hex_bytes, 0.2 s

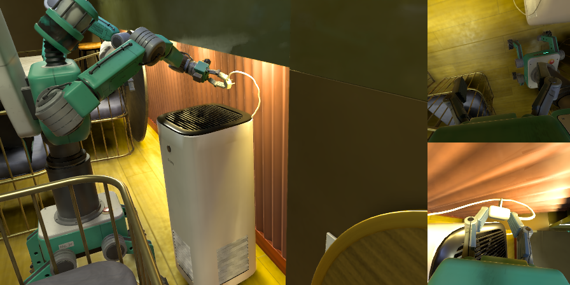R 24 317 1449, 88 38 -29, 14 -78 -60, 39. L -424 356 1611, 0 100 0, 42 0 -91, 116. Base. Camera 1156, -2 38 93, 100 6 0

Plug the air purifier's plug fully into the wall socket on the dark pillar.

800800800800800800BE4800800800800800800000800800800
